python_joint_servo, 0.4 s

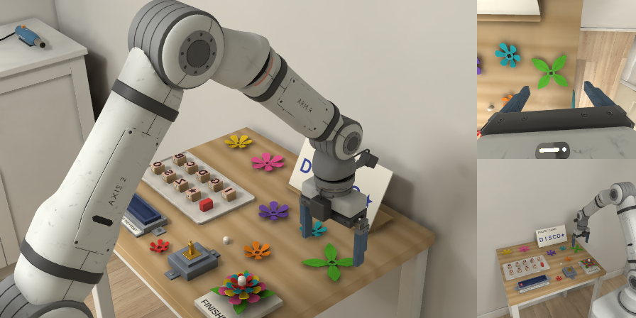R joints 5 32 103 0 45 -5, 592 -52 64, 0 0 -100, 0 -100 0, 110. Torso joints 414. Base. Camera -172 -665 810, 58 65 -50, 73 -68 -4
arm.servo_j([0.096, 0.565, 1.789, -0.004, 0.788, -0.094])
arm.gripper.move(0.110)
torso.move(0.414)
base.move(0.000, 0.000, 0.000)

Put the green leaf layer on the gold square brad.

arm.servo_j([0.077, 0.623, 1.758, -0.004, 0.760, -0.084])
arm.gripper.move(0.070)
